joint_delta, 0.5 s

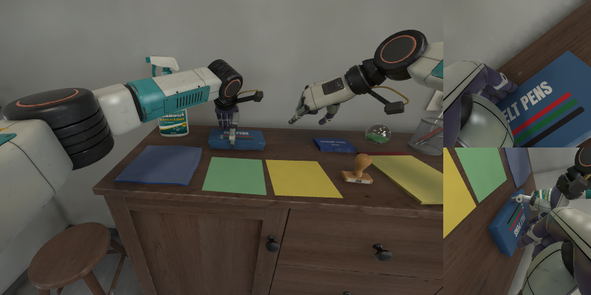R joints 116 47 -87 78 117 -57 -78, 720 -184 113, 57 3 -82, -5 100 0, 42, tips 15 5 122, 15 89 122, 6 36 87, -9 31 79, -18 32 70. L joints 110 15 -88 60 67 -69 51, 781 23 34, 0 -6 -100, -100 -1 0, 90, tips 14 7 122, 22 -99 121, 4 -98 123, -12 -98 119, -28 -92 103. Torso joints 170. Camera 208 8 298, 87 8 -48, 9 -100 0

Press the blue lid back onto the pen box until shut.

R500500500500500500500499t500500500i500500500m500500500r500500499l500500501 L498500500501499501501503t501503500i500498500m500497500r499496500l499495498
